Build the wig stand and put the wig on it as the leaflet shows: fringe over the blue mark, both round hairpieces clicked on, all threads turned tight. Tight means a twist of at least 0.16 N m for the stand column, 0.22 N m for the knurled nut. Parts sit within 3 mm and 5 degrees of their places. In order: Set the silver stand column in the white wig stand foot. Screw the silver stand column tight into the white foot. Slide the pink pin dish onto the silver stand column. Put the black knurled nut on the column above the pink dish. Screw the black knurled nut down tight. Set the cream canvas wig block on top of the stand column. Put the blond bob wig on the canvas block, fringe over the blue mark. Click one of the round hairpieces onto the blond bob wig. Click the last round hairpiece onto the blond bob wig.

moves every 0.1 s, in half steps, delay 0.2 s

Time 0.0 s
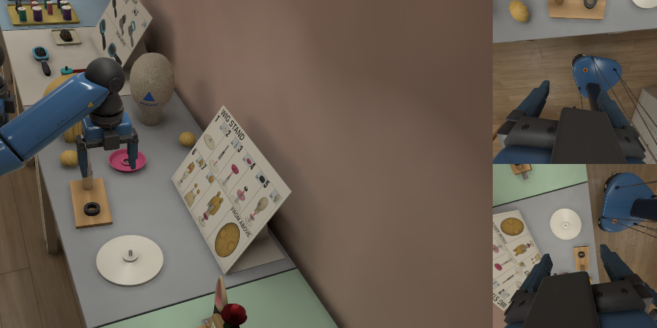C537 R452687473501600503409502458094e396655419 L376708515500600500520500402094e311668471

hold
B501502500
B503509500
B505518500
B507527500
B510535501
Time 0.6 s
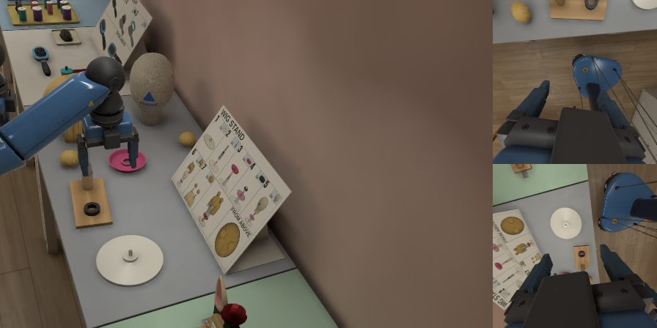C537 R452687474501600504409502458094e397655421 L376707516500600500520500402094e312668473

B512543501
B514549500
B515554500
B516558501
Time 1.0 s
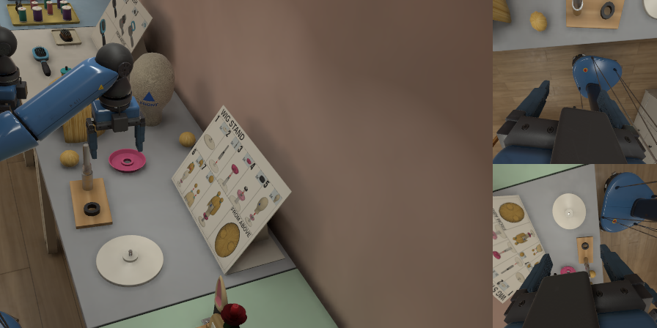C537 R453687492501600503409502458094e398655436 L377708534500600500520500402094e312668488

B517562501
B518563501
B518564501
B517563501
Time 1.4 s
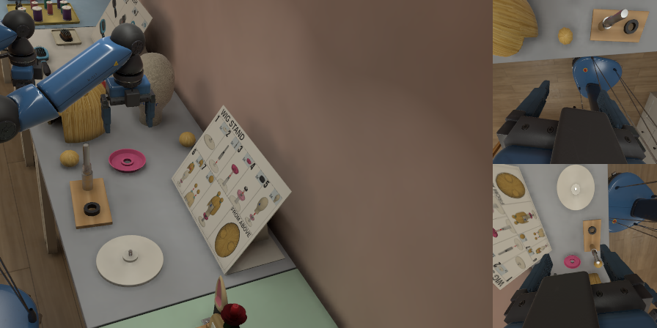C537 R455687516501600503409502458094e400655463 L379708558500600500520500402094e314668515

B517561500
B516557500
B515553500
B513547501
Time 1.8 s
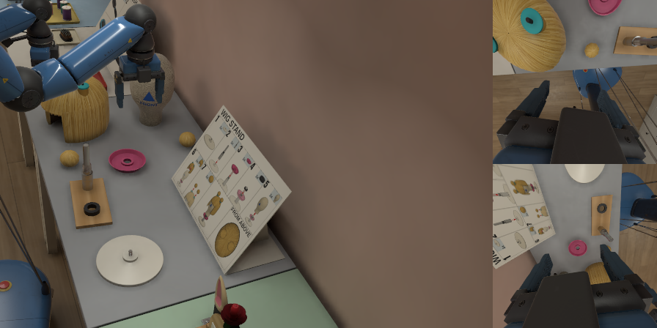C537 R457687549501600503409502458094e402655492 L381708591500600500520500402094e316668543

B511541501
B509533500
B507525500
B505516500
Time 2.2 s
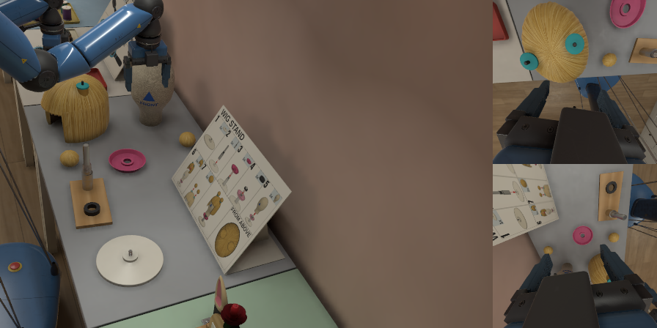C537 R458687570501600503410502457094e403655514 L382708612500600500521500402094e317668566

B502507500
hold
hold
L499498496
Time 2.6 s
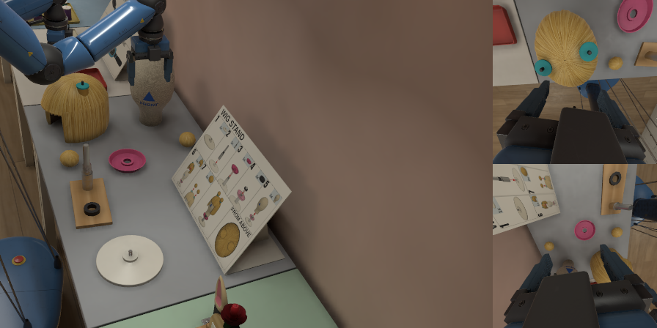C537 R459687576501600503410502457094e404655522 L382708618500600500521500402094e318668574

hold
hold
hold
hold
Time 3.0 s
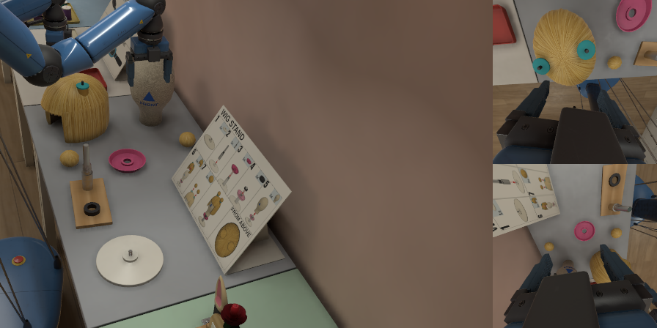C537 R459687575501600503410502457094e404655522 L382708617500600500521500402094e318668573

hold
hold
R493506492505484496500 L511498501506498498500
R487516485511466490488 L525500507509496495500
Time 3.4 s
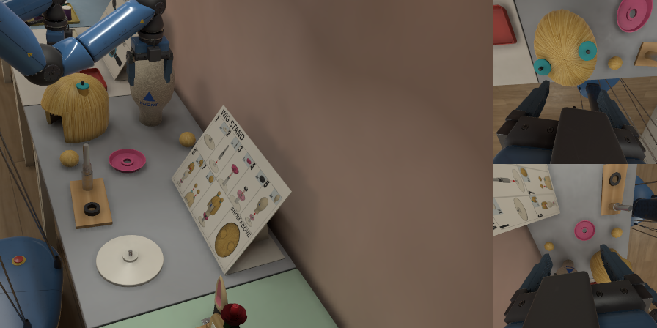C537 R459687576501600503410502457094e404655522 L382708617500600500521500402094e318668573

R477528476515446482500 L539500511514492491500
R469534468517426476470 L552498513519490488500
R459536457514414472500 L566494516520488485500
R452536450507408470460 L574492522518486486500
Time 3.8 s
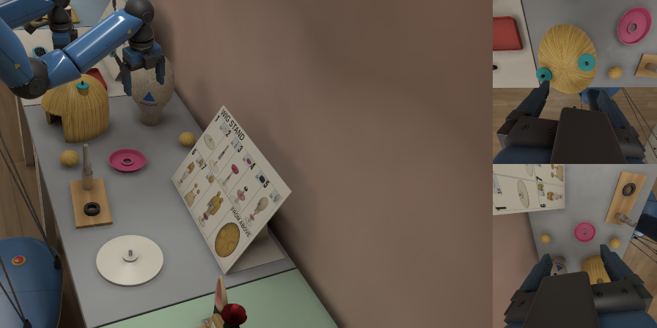C537 R455691572508599513429515432094e397661515 L389708619504600509525507404094e318668576

R442534445502404472469 L579490529513484483500
R434534444496402474500 L579488536508484480500
R423536445488402475500 L573488544504486480500
R416540449482404476500 L565490546501488477500
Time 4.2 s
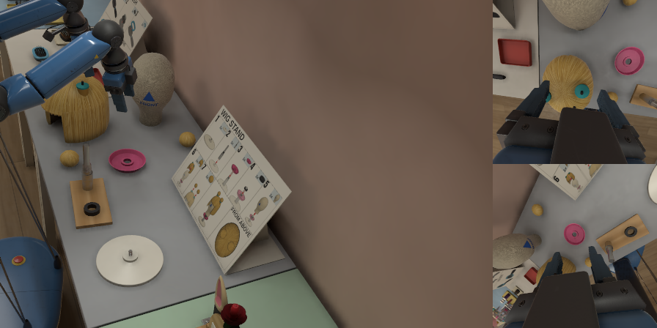C537 R443699560515595527495528404051e380670498 L406706624515597522537515408094e324671582

R421544456476404483500 L554490544496488476500
R431548463468408491500 L542490539495490477500
R452550475466418498500 L531494530496494480500
R472548486468430504500 L519496521497496484500
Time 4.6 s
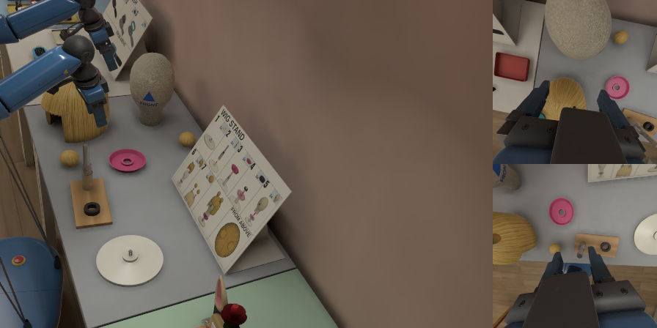C537 R426708550511597521565510424051e365673485 L419704633528593523548507413094e334672586

R487538492475448506500 L509498510
R494530494483464507500 L503500503
R497530497489478506500
R497532497494490502500
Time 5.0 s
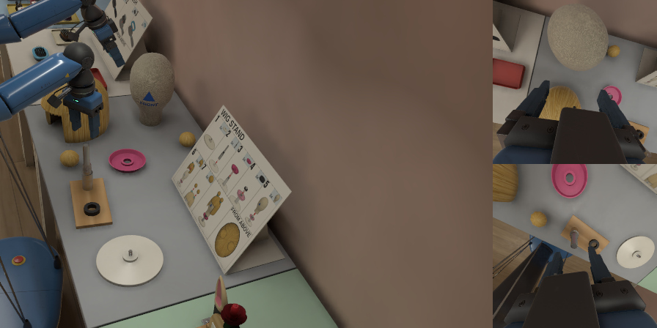C537 R420717547503600505591499459051e366673486 L423703637536591521551500414094e335672586

R497520499
hold
hold
hold
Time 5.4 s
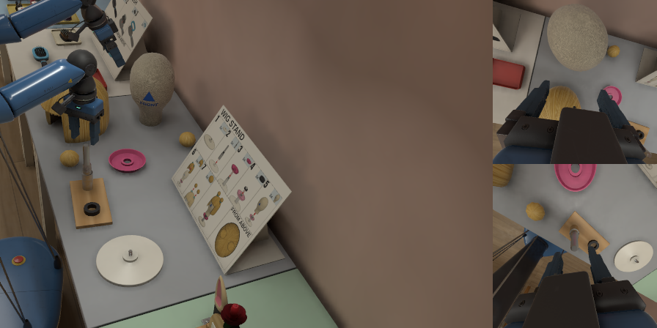C537 R420723546500600500595500469051e367673487 L423703637536591522551500414094e336672586

hold
R501526502
R501554504
R502574506
R502580506503500501500
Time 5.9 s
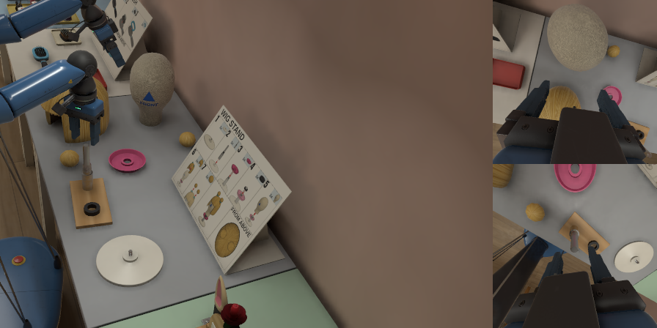C537 R420724547500600500595500468051e367673487 L423703637536591522551500414094e335672586

R501566504
R501544502
R500520500
hold
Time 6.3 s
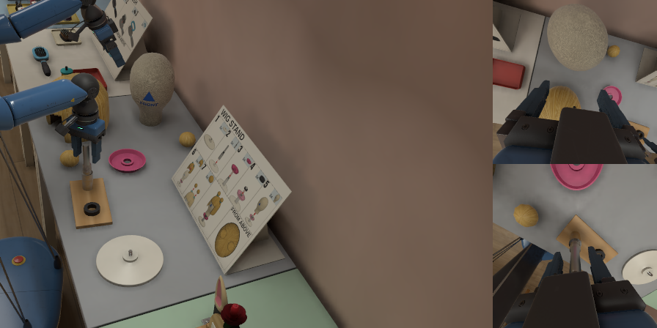C537 R420740548499600500595501468051e368672488 L423703637536591522551500414094e335672586

hold
hold
R500500500500500500460
R500500500500500500460
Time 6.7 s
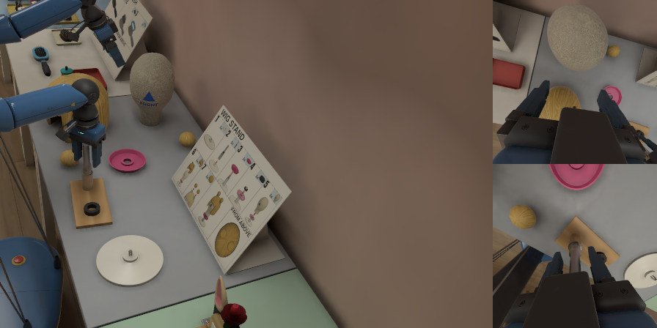C537 R420744548499600501595501468051e368672489 L423703637536591522551500414094e335672586

R500500500500500500460
R498500501500500500460
R497500499500500500471
hold
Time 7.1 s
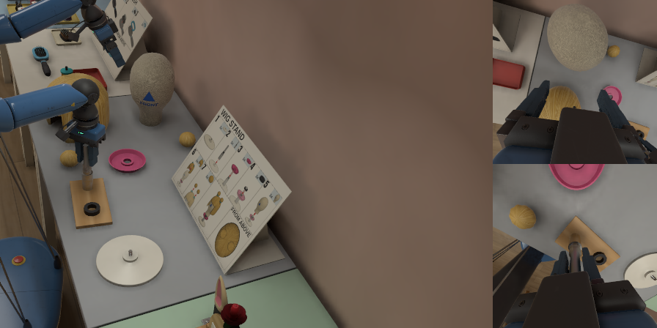C537 R420744548499600501595501468022e368672489 L423703637536591522551500414094e335672586

hold
hold
R500496500
R500476500
R502452499499496498500
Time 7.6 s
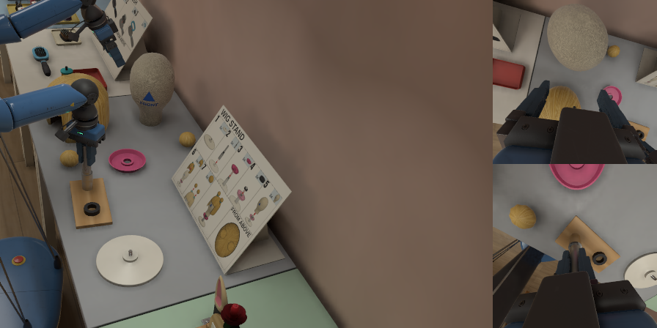C537 R420744548500600501595500468018e368672488 L423703637536591522551500414094e335672586

R510432491503474497500
R519424475505450496500
R537436446503438497500
R555454417499438498500
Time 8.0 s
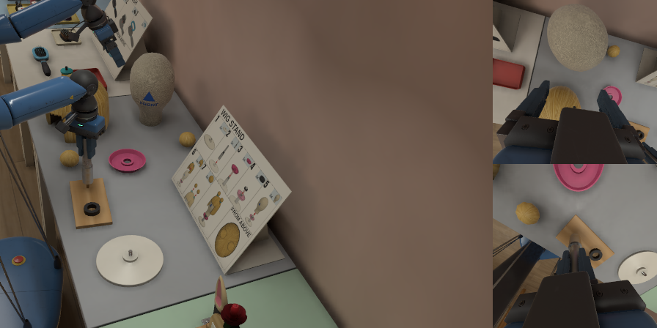C537 R421735547501600502597500477018e367673487 L423703637536591522551500414094e335672586

R567470401497444499500
R571482393496448499500
R573490393496452499500
R574494392496452499500
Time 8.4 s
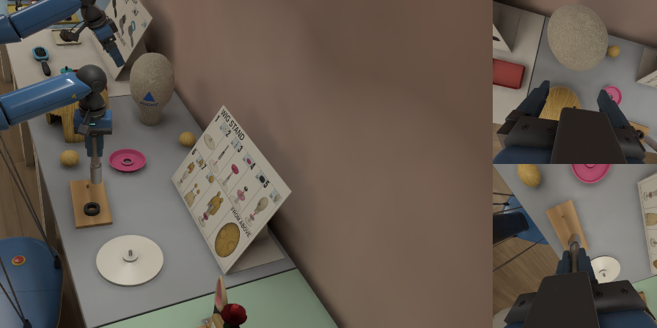C537 R430724533501600504599499517018e365673485 L423703637536591522550500414094e335672586

R574496390496452499500
R572500391497452499500
R573506393497448499500
R570516398497442499500
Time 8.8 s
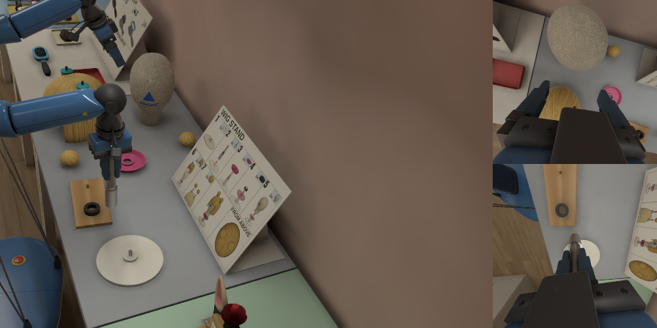C537 R447722506499600502583500556018e371672486 L423703637536591522550500414094e335672586

R554530420497438499500
R536542448497442499500
R519544475497458499500 L498500501
R506540492499474498500
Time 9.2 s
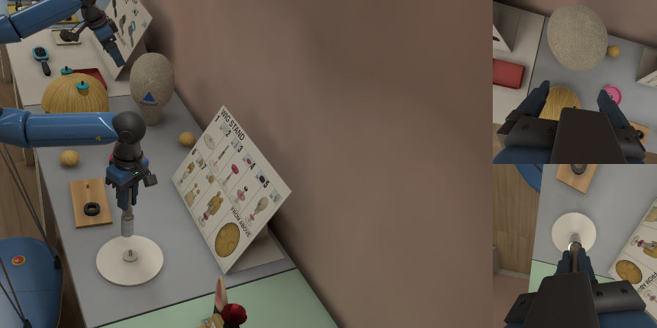C537 R461726485499600501552500585018e381671484 L423703637536591522550500414094e335672586

R500522500499488498500
R500506500
hold
hold
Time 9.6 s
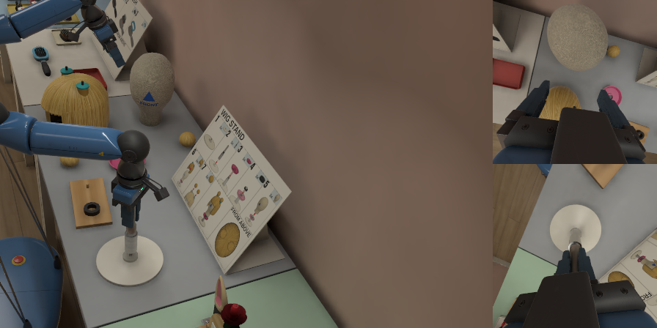C537 R463735482499600500532500595018e384671484 L423703637536591522550500414094e335672586

hold
R497500505
R494504508501500502500
R496506506
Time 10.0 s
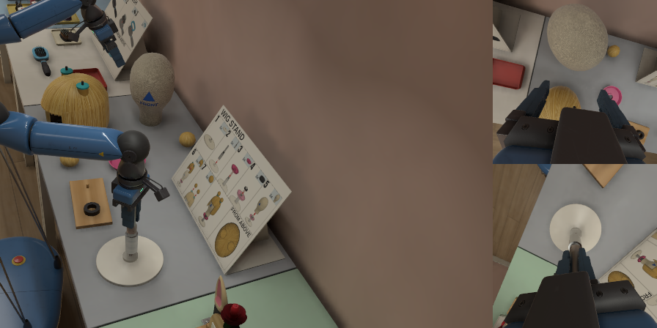C537 R464735482500600500532500595018e384671484 L423703637536591522551500414094e335672586

R499506503
R500508500
R500508500
R500508500
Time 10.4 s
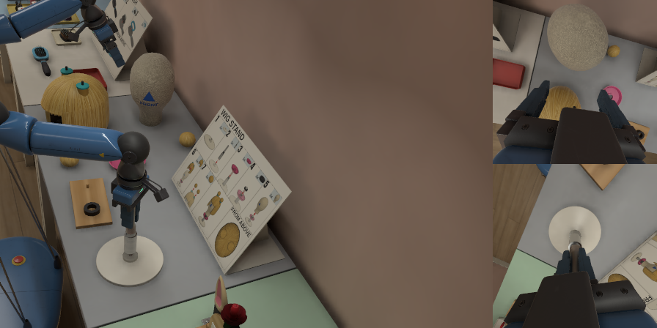C537 R463737483499600500532500595018e384671484 L423703637536591522551500414094e335672586

R500508500
R498508501
R500508500
R500508500
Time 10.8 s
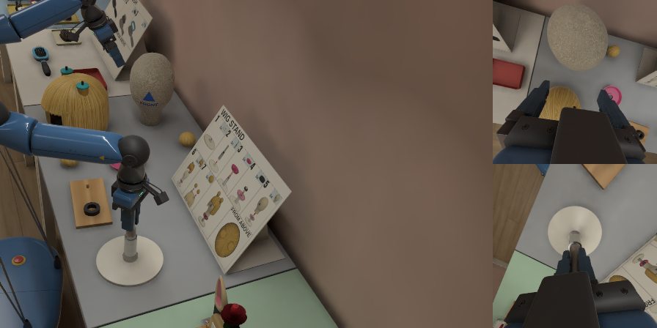C537 R463739483499600500532500595018e384670484 L423703637536591522551500414094e335672586

R500498500
hold
hold
hold
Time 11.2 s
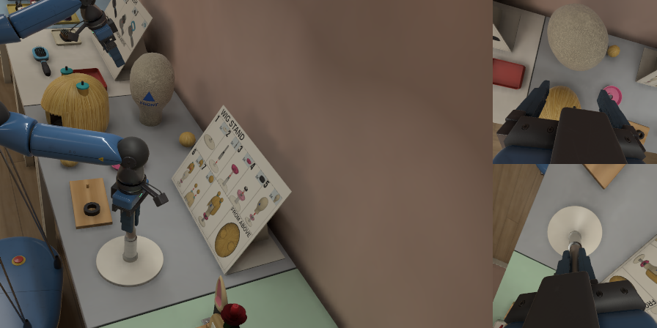C537 R463740482499600500532500595018e384670484 L423703637536591522551500414094e335672586

hold
hold
R501498502500548500500
R501498502500598500500
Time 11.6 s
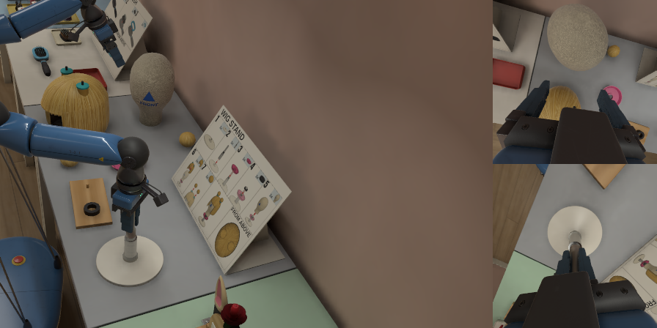C537 R463740482499600500532500595018e384670484 L423703637536591522551500414094e335672586

R500498500500616500500
R498498501500616500500
R498498501500616500500
R497498499500616500500
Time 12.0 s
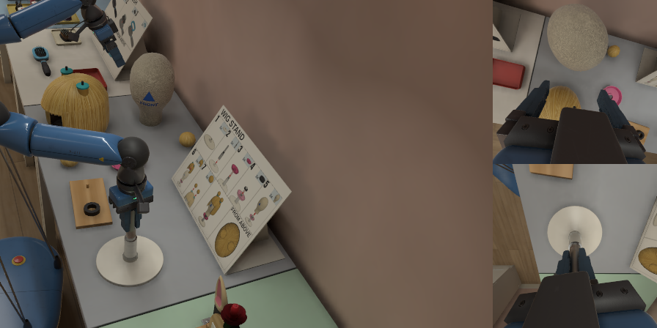C537 R463740483500600501585500552018e384670484 L423703637536591522551500414094e335672586

R496498499501618502500
R496498499501618502500
R493498498501616502500
R493498498501616502500
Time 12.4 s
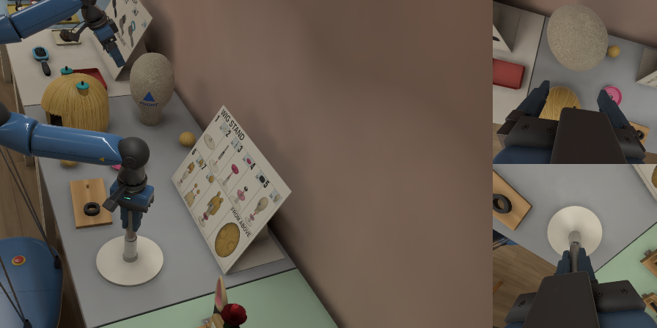C537 R464740483500600501594500466018e384670484 L423703637536591522551500414094e335672586

R491498499501618502500
R492498501501618502500
R490498501501616502500
R490498501502616499500
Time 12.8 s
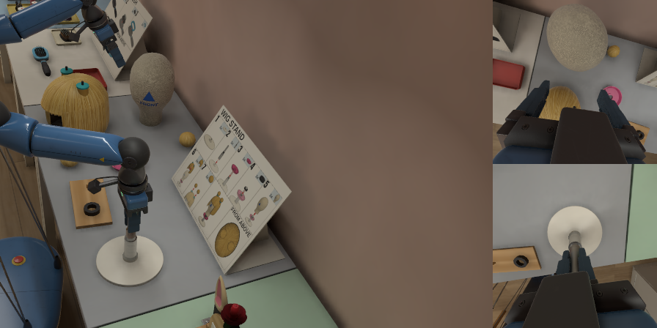C537 R464740482501600500533500406018e384670484 L423703637536591522551501414094e335672586

R490498503502616499500
R490498503503618501500
R490498503502616499500
R490498503500616500500
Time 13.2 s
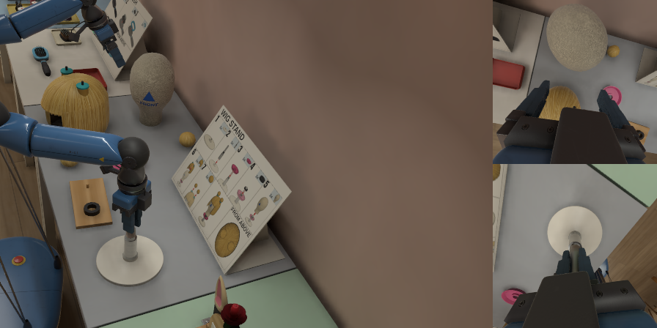C537 R464740482501600500458500409018e384671484 L423703637536591522550501414094e335672586

R492498502502618499500
R492498502502616499500
R493498504500616500500
R495498504500616500500
